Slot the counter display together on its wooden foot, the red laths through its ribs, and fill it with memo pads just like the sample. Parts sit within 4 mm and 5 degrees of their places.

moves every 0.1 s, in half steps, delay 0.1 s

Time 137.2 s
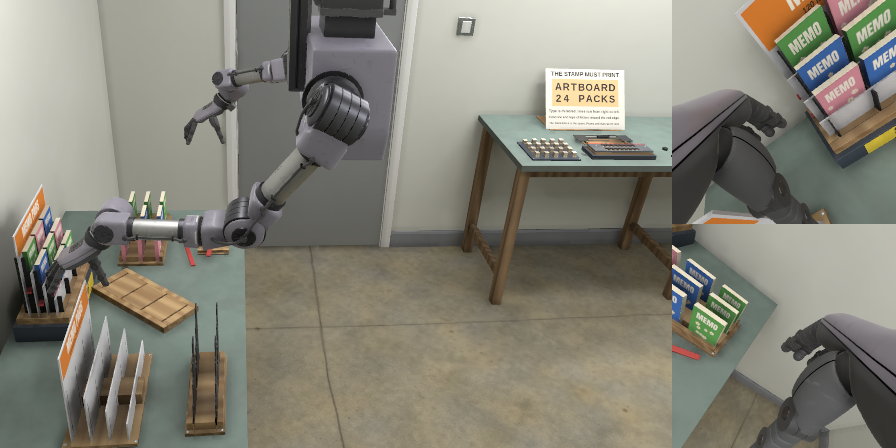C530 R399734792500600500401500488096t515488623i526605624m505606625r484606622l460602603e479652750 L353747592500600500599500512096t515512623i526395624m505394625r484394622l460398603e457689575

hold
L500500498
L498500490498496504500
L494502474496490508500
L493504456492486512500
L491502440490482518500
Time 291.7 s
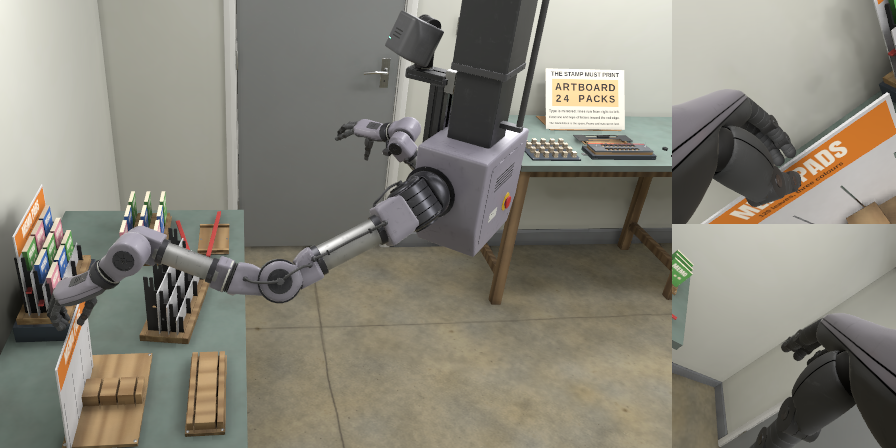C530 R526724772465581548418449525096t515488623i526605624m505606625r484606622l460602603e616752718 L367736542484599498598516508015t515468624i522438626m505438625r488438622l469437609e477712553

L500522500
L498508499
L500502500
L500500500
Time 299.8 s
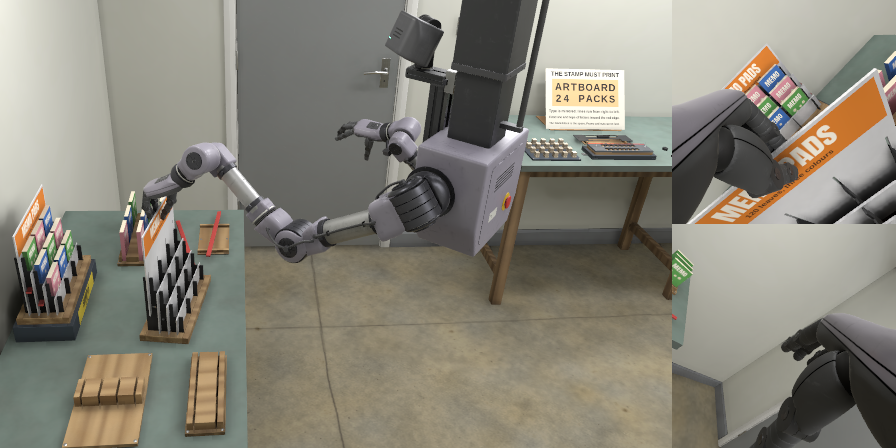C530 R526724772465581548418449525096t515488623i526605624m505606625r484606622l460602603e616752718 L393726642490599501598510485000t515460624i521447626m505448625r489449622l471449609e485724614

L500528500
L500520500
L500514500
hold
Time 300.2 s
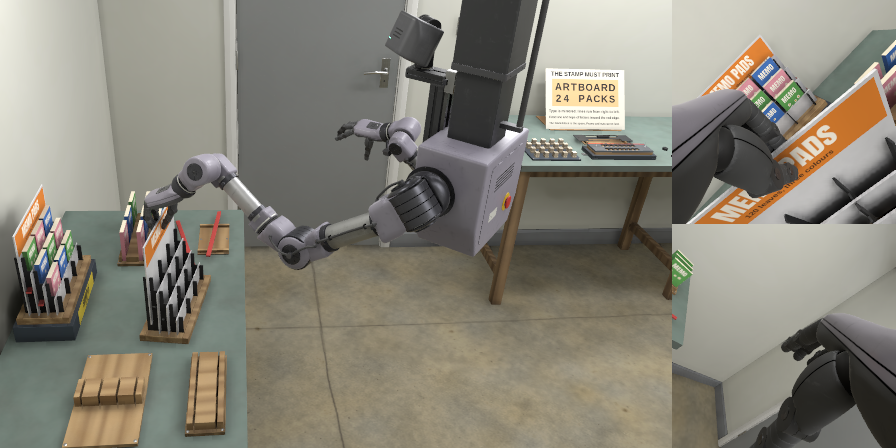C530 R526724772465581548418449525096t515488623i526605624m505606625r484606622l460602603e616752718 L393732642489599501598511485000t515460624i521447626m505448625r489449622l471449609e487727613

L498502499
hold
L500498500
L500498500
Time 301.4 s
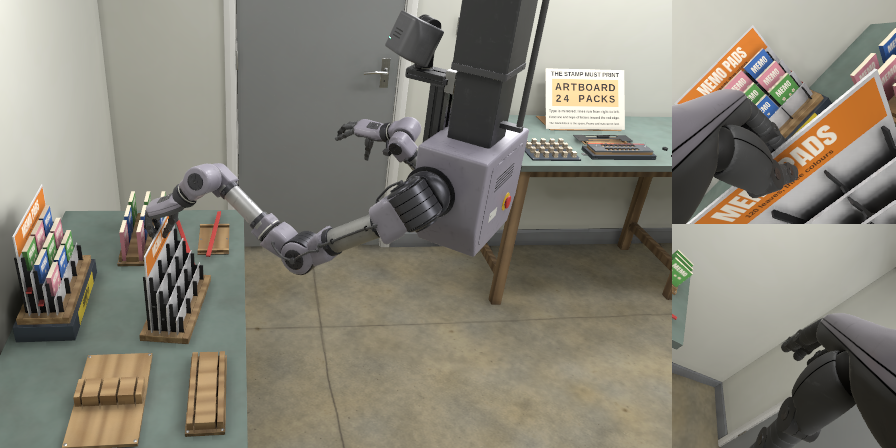C530 R526724772465581548418449525096t515488623i526605624m505606625r484606622l460602603e616752718 L393739642490599501598510485000t515460624i521447626m505448626r489449622l471449609e489730612

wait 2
L500500500t501490496i500506498m500502499r500501500
Lt501500500i500501500m500501500r500501500
L500498500t500501500i500499500m500499500r500499500l500499500
hold
L500496500t500500499i500499500m500498500r500498500l500498500
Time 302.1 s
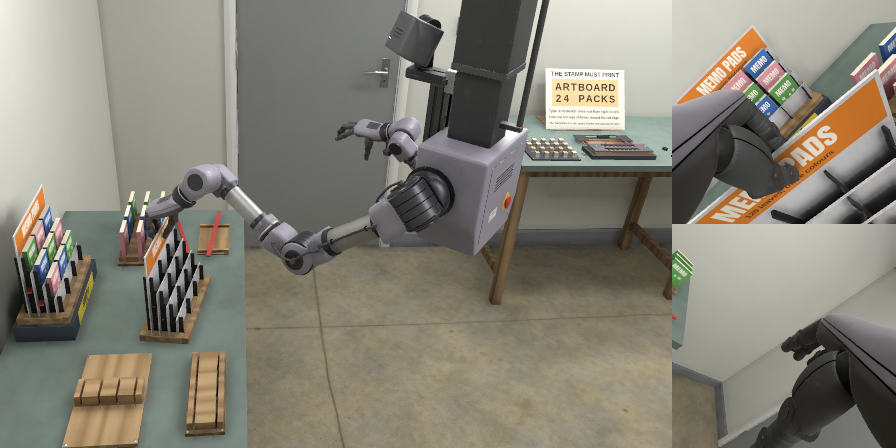C530 R525724772465581548418449525096t515488623i526605624m505606625r484606622l460602603e616752718 L393739642490599501598510485001t515462624i521446626m505447626r489449622l471449609e489730612

Li500499500m500498500r500498500l500498500
Lt500504500i501495500m500495500r500495500l499495500
Lt500507501i501492499m500493500r499491500l498491500
Li501494499l498491501
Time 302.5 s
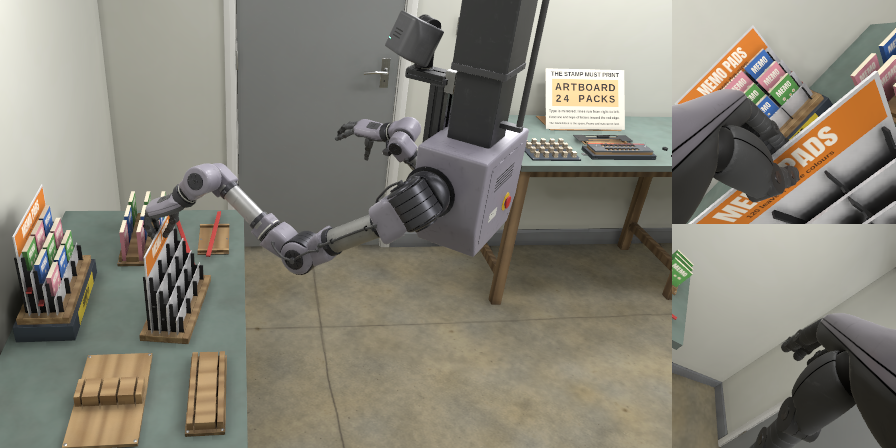C530 R525724772465581548418449525096t515488623i526605624m505606625r484606622l460602603e616752718 L393739642489599501598511485004t515463624i521444626m505444626r489446622l471446609e489730612

Lt500502500
Rt500502501i500499501m500498500r500498500l500499501
Rt500505501i500495501m500495500r500495500l501496502 L500496500m500500499
Rt500508501i499492501m500492500r501492500l501494503 L500490500
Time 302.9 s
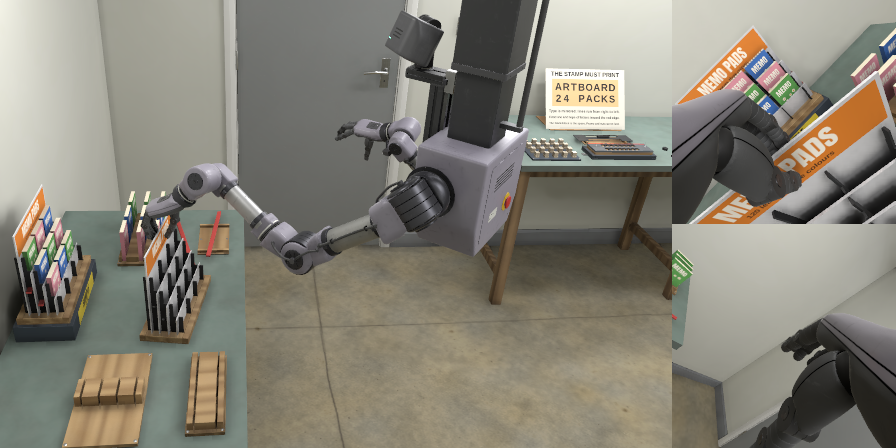C530 R525724772465581548418449525096t515488623i526605625m505606625r484606622l460602603e616752718 L393739642489599501598511485015t515468624i522438625m505439626r488438622l469438610e489730612

Rt500509501i499491500m500490500r501490500l501493503 L502482501
Rt500510500i500495499m500489500r501490500l501494503 L502476501
Rt500510500i500497498m500489500r501490500l501494503 L502474501
Rt500511500i500496499m500489500r501490500l501493502 L500474500
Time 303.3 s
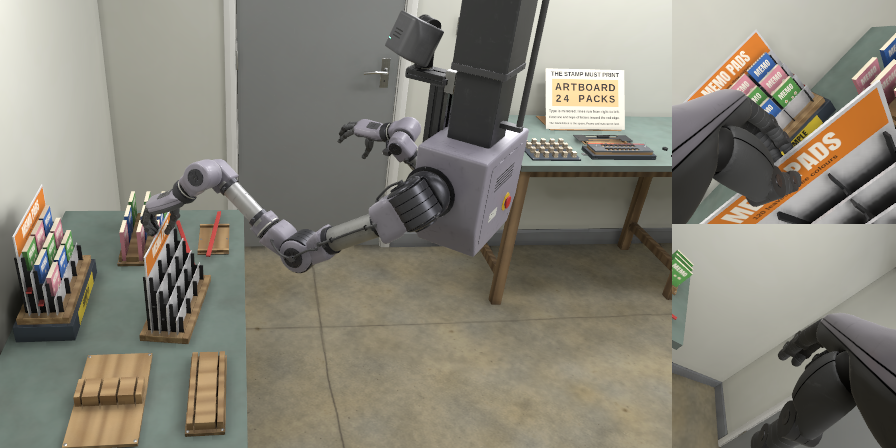C530 R526724772465581548418449525079t515499625i525592627m505594625r485594622l462594607e616752718 L393735642489599501598511485014t515468624i522438625m505439625r488438622l469437610e488729613

Rt500511500i499493500m500489500r501489500l502491502 L502474501
Rt500511500i499490500m500489500r501489500l502491501 L504474499
Rt500510500i499489500m500489500r501489500l502491500 L509476499
Rt500509500i499490500m500489500r501489500l502490500 L513480498
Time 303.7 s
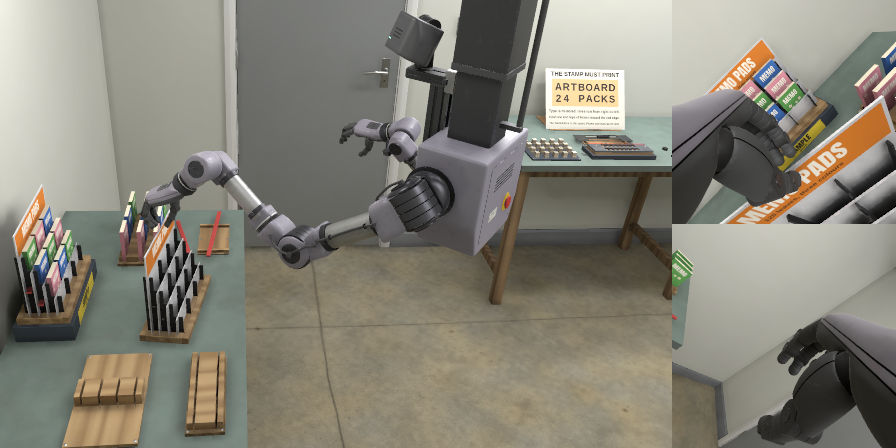C530 R525724772465580548418449525055t515513625i524585626m505580625r486581622l464583610e616752718 L394729642489599501598511485014t515468624i522438625m505439625r488438622l469437610e487727614

Rt500509500i499490500m500495500r500495500l502490500 L517480500
Rt500508500i499490500m500495500r500495500l502491500 L520484498499500502500
Rt500503500i499494500m500496500r500496500l501496500 L521490495498504506500
Ri500498500m500499500l501498500 L527498490495510507500
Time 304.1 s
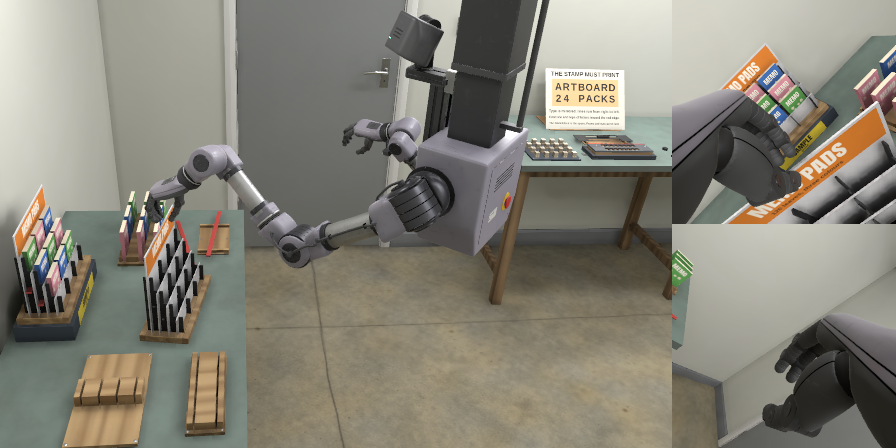C530 R525724772465581548418449525033t515524625i523572626m505571625r487571622l467571610e616752718 L397725641488599501598512485014t515468624i522438625m505439625r488438622l469437610e488727614

Rt500509498i500494499m500497499 L541502479495520515500
Rt500501500i500498500m500499500 L556506467491530525500
Rt500505499i500496499m500498500 L571510455490538535500
Rt500497500i500501500m500500501 L579508450492544540500
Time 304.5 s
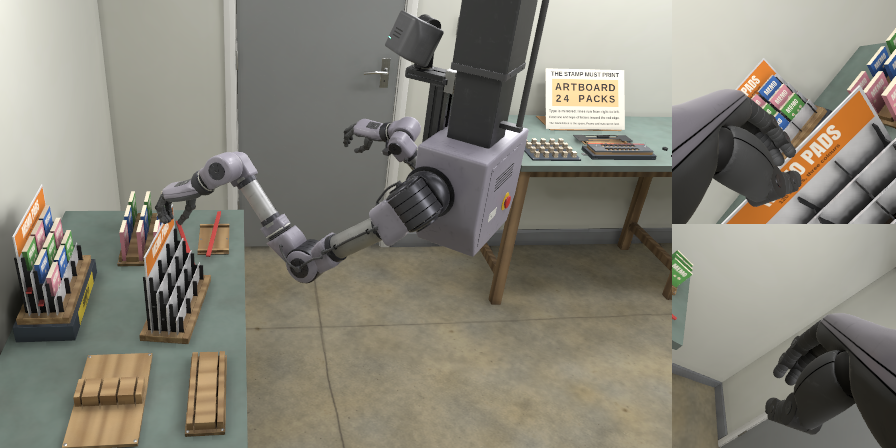C530 R525724772465581548418449525022t515529624i522566625m505567625r487567622l467569610e616752718 L405725637476597499593522471014t515468624i522438625m505439625r488438622l469437610e494737608

Rt500498500 L584504447494546542500
Rm500501500 L581500450495544538500
Ri500501500 L566498464498536529500
L548498479500526519500
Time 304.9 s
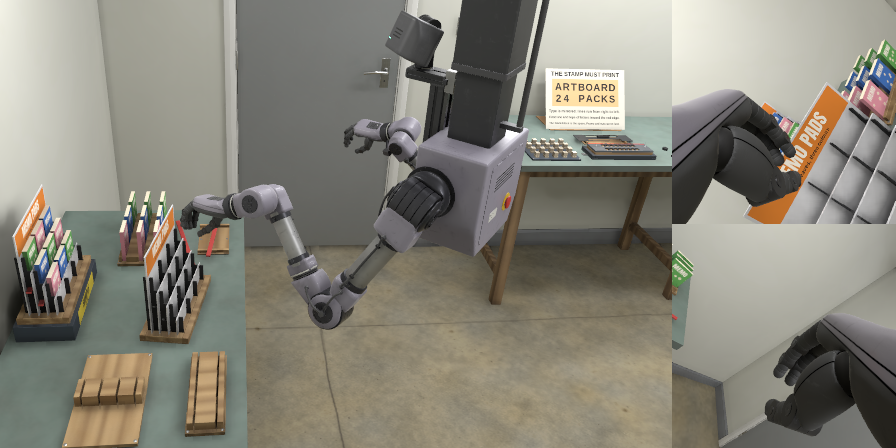C530 R526724772465581548418449525025t515527624i522567625m505567626r487567622l467569610e616752718 L422725626448586506568545442014t515468624i522438625m505439625r488438622l469437610e510753580

L524498492501514509500
L507500498501506503500
hold
hold
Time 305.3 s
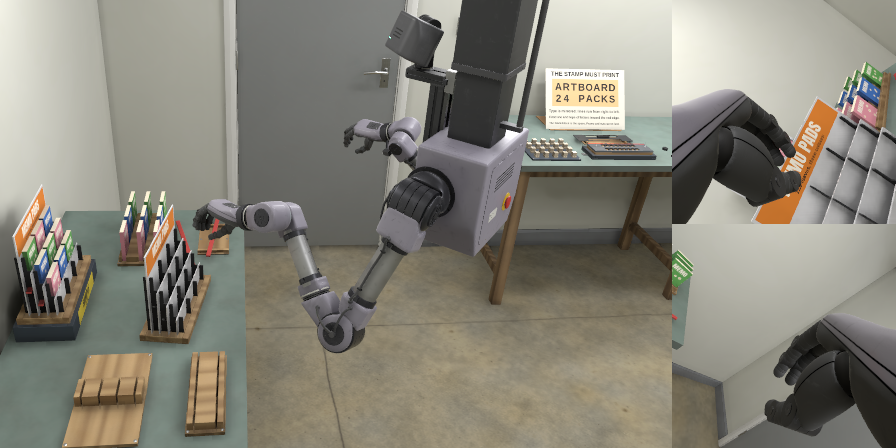C530 R526724772465581548418449525026t515527624i522567625m505568625r487567622l467569610e616752718 L428725624442580512556550434014t515468624i522438625m505439625r488438622l469437610e514753563

hold
B502497507
B505490519
B508483533
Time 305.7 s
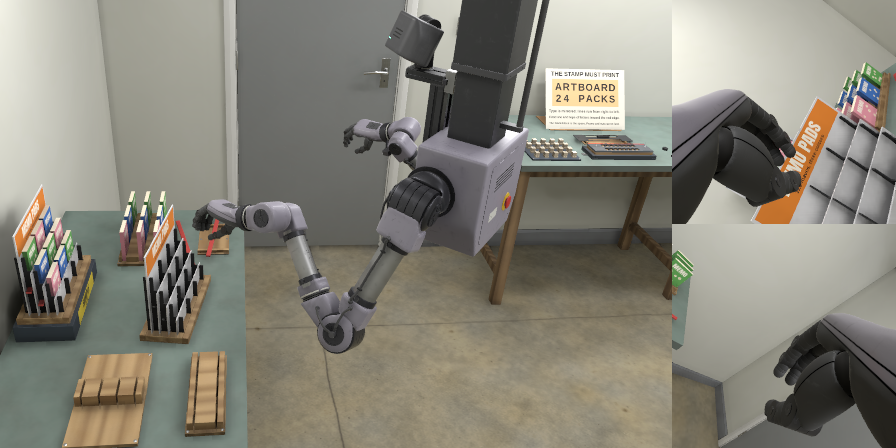C530 R525725772465581548417449525026t515527624i522567625m505568625r487567622l467569610e615752718 L428725623442581512556550435014t515468624i522438625m505439625r488438622l469437610e514752563

B511477544
B514471555
B516467564
B518465570
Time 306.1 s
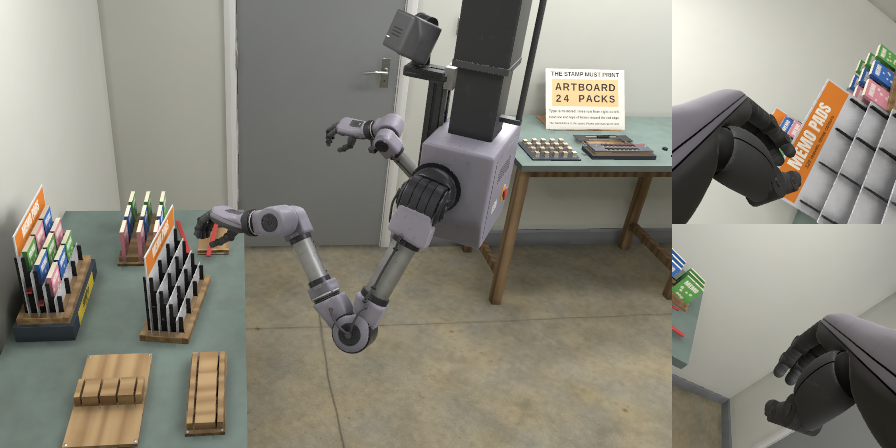C530 R507725773459581543415449514026t515527624i522567625m505568625r487567622l467569610e604752731 L431725613441581505564550442014t515468624i522438625m505439625r488438622l469437610e524752564

B519463575
B519463574
B519463573
B518465569
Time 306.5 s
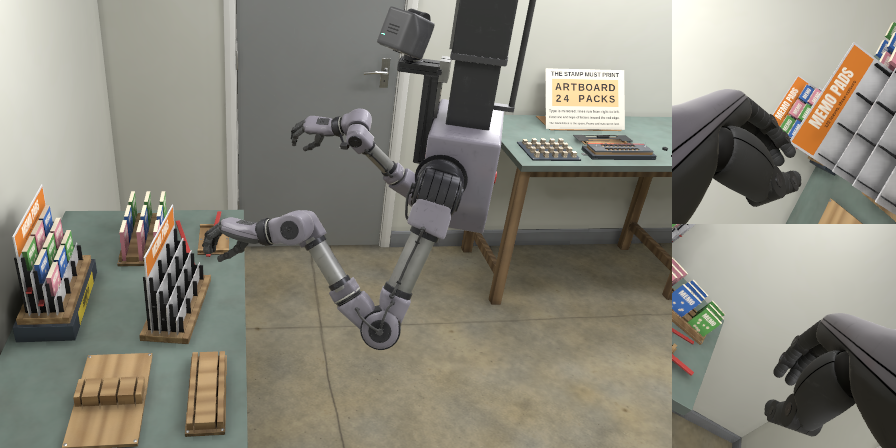C530 R478724769451581533414450495026t515527624i522567625m505568625r487567622l467569610e581752750 L438725596441581492575551458014t515468624i522438625m505439625r488438622l469437610e540752568

B516468563
B513472554
B510478543
B507485530
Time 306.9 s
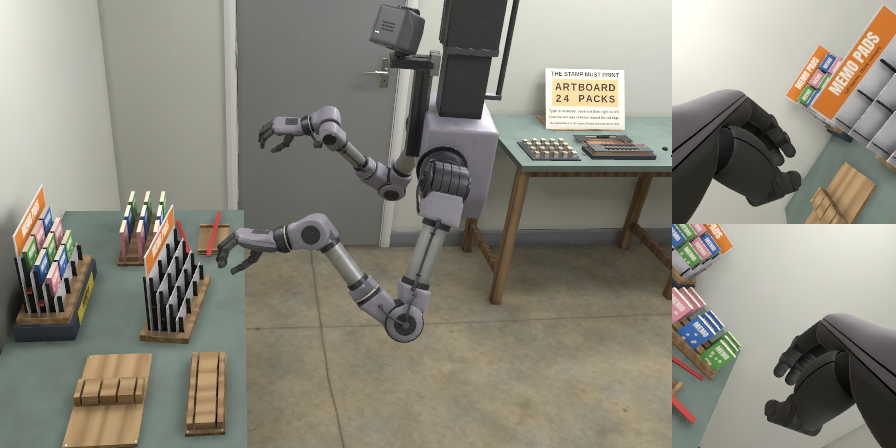C530 R453724761446581523416450479026t515527624i522567625m505568625r487567622l467569610e559752762 L447725584444580481582551473014t515468624i522438625m505439625r488438622l469437610e553752576

B504492517
B501496508
B499494511
B497487523
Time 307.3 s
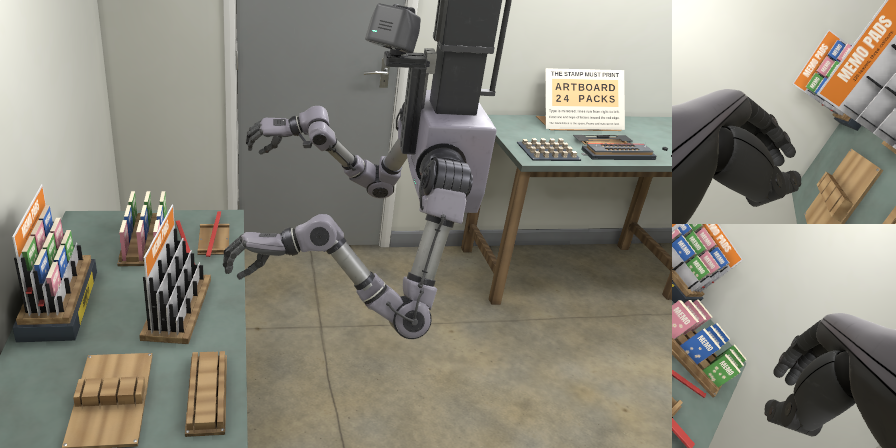C530 R446724757444581520418449474026t515527624i522567625m505568625r487567622l467569610e551752765 L451725580445580477583551478014t515468624i522438625m505439625r488438622l469437610e557752579

B496479537
B495472550
B494466560
B494463566
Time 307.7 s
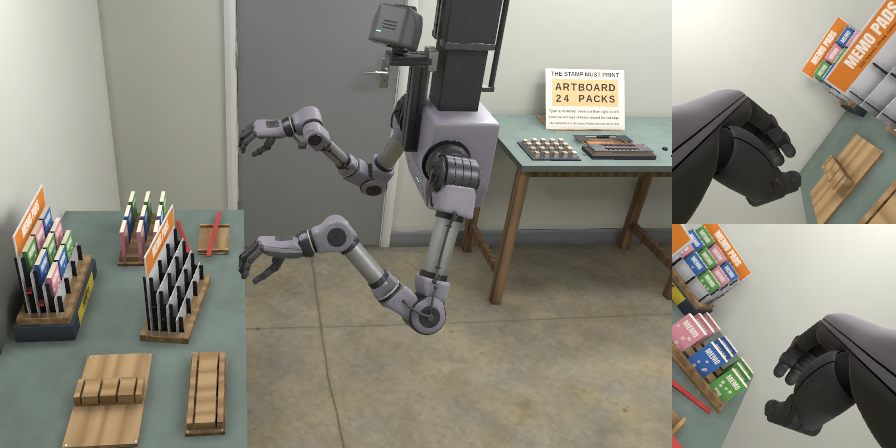C530 R439724750442581514421449465026t515527624i522567625m505568625r487567622l467569610e543752769 L463725575448581471585551487014t515468624i522438625m505439625r488438622l469437610e568752585

B494460572
B494458575
B494458574
B494460572
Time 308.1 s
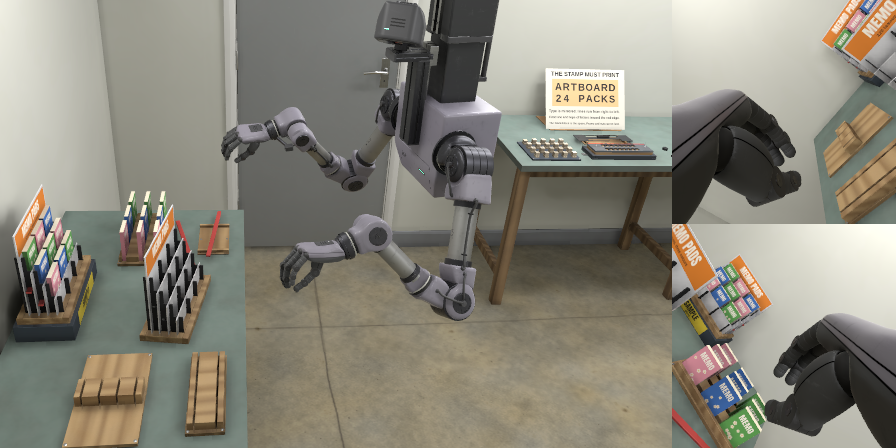C530 R427724736441581502430450449026t515527624i522567625m505568625r487567622l467569610e525752775 L487725569455581461586551505014t515468624i522438625m505439625r488438622l469437610e588752601

B495464566
B495467559
B495472550
B496480537
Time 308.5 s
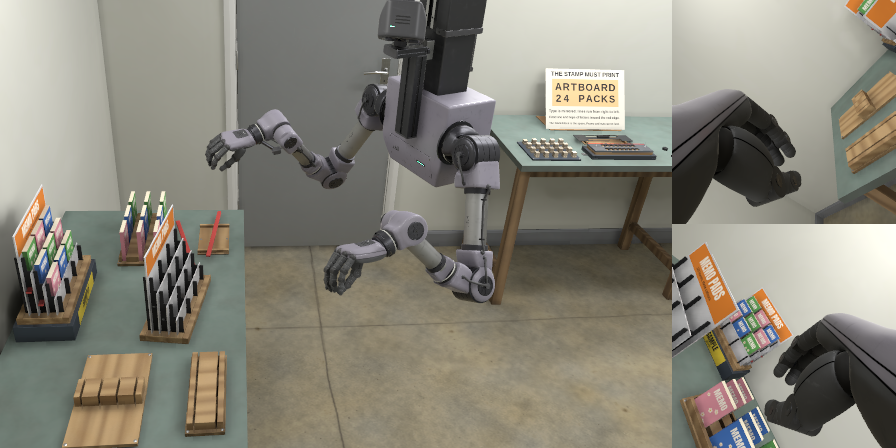C530 R419724719442581489442450436026t515527624i522567625m505568625r487567622l467569610e506752778 L512725568464580453583551523014t515468624i522438625m505439625r488438622l469437610e604752620

B497486525
B499494511
hold
hold
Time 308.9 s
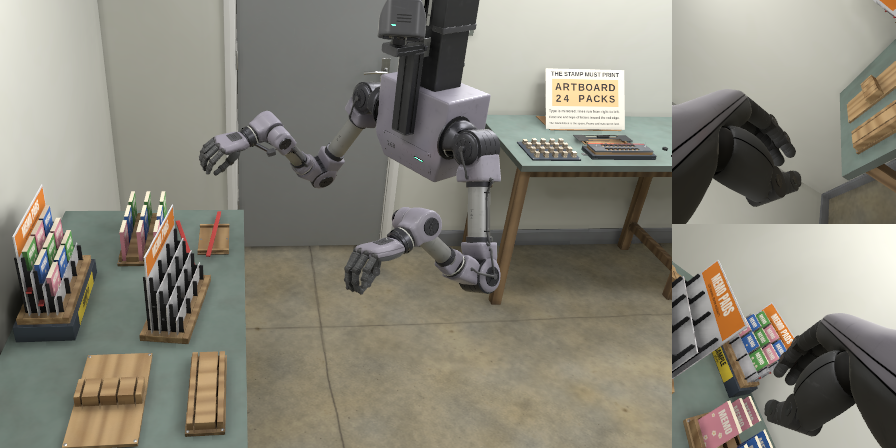C530 R417724712443581485447450432026t515527624i522567625m505568625r487567622l467569610e499752778 L521725569468580450581551530014t515468624i522438625m505439625r488438622l469437610e609752628

hold
hold
hold
hold
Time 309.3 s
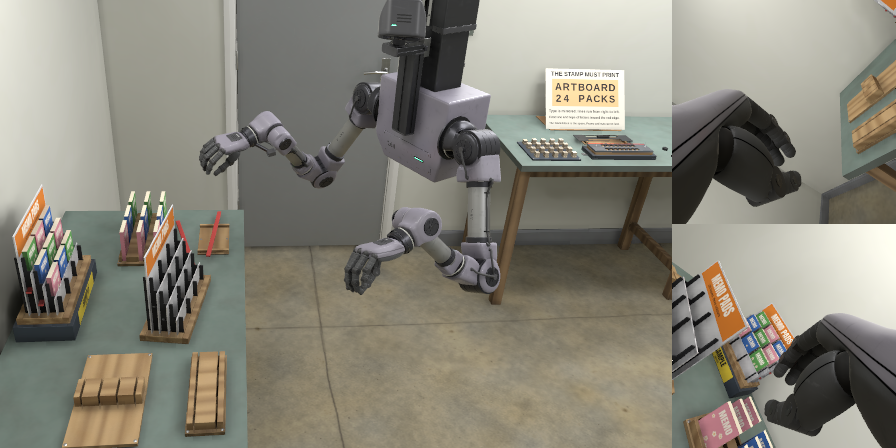C530 R417724712443581485447449432026t515527624i522567625m505568625r487567622l467569610e499752778 L521725569468581450581550529014t515468624i522438625m505439625r488438622l469437610e609752628

hold
E490499
E469496
E439492
E409488
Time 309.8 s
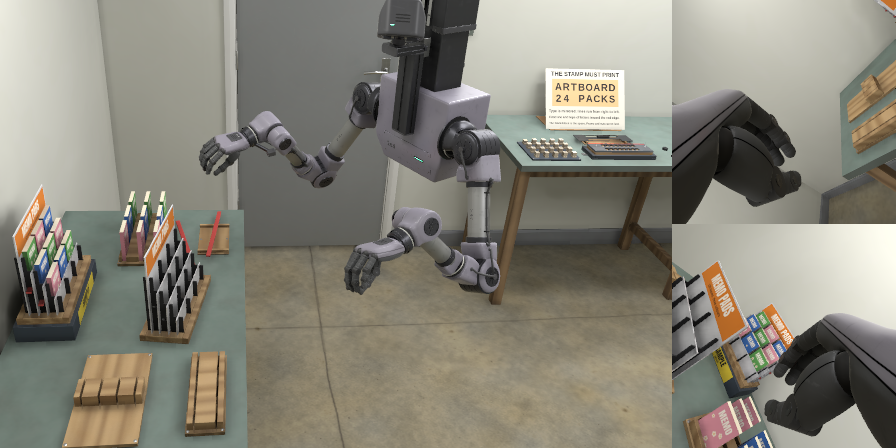C530 R417724712443581485447449432026t515527624i522567625m505568625r487567622l467569610e499752778 L521725569468581450581550529014t515468624i522438625m505439625r488438622l469437610e609752628

E382484
E361481
E347479
E340478
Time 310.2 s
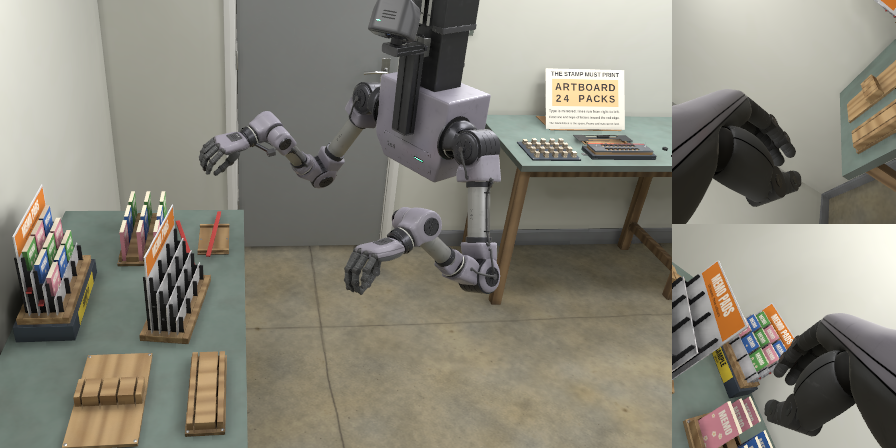C530 R417724712443581485447449432026t515527624i522567625m505568625r487567622l467569610e499752778 L521725569468581450581550529014t515468624i522438625m505439625r488438622l469437610e609752628

E342478
E352480
E370482
E397486
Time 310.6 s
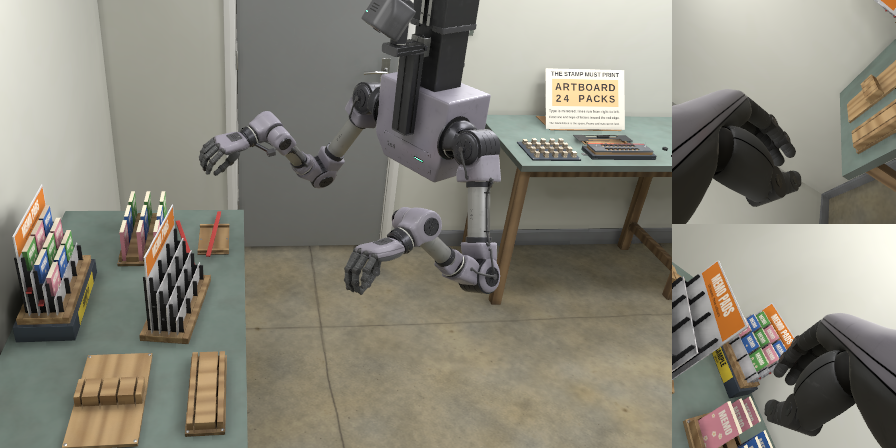C530 R417724712443581485447449432026t515527624i522567625m505568625r487567622l467569610e499752778 L521725569468581450581550529014t515468624i522438625m505439625r488438622l469437610e609752628

E427490
hold
hold
hold
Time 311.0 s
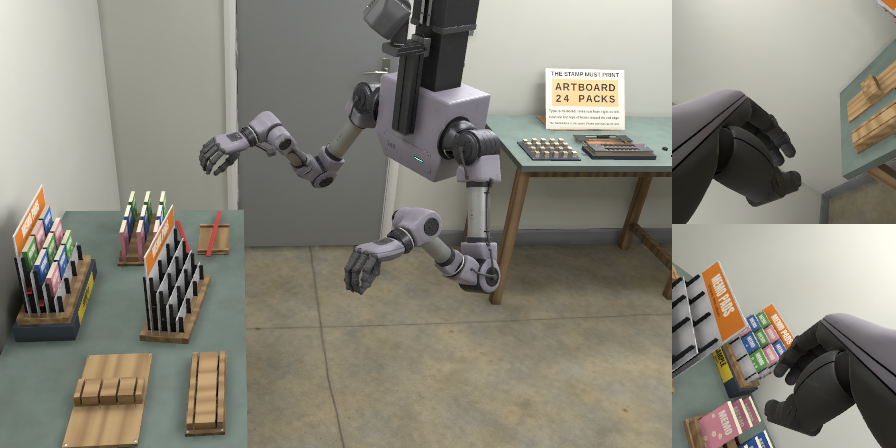C530 R417724712443581485447449432026t515527624i522567625m505568625r487567622l467569610e499752778 L521725569468581450581550529014t515468624i522438625m505439625r488438622l469437610e609752628

hold
hold
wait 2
R498518508502506494500
R495540520502514488500
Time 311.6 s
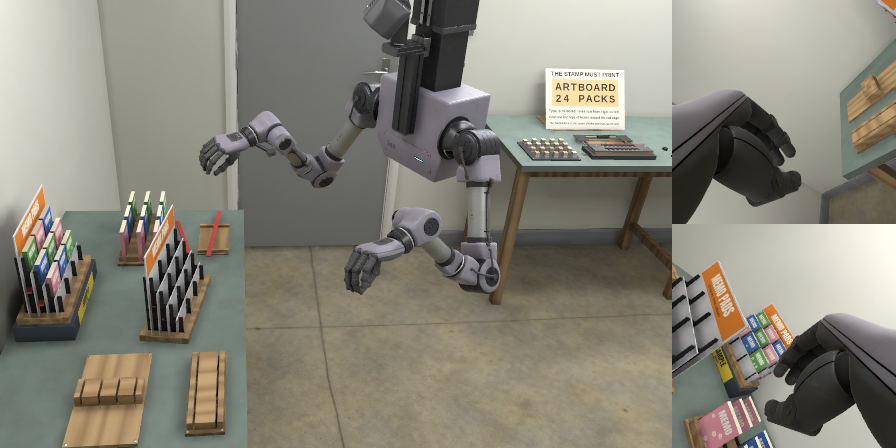C530 R417724712443581485447449432026t515527624i522567625m505568625r487567622l467569610e499752778 L521725569468581450581550529014t515468624i522438625m505439625r488438622l469437610e609752628

R491570532503526478500
R489594542503534470500
R487608548501538466500
R488608550501538466500
